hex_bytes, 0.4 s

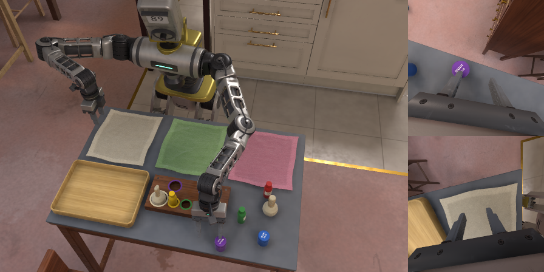R -470 1183 1081, 0 100 -1, 22 1 98, 46. L -16 1238 582, 0 93 -37, -99 4 11, 60. Base. Camera 1300, -2 77 63, 100 3 0

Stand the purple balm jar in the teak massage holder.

80080080080080080095382F80073E8068027EC73B800800800
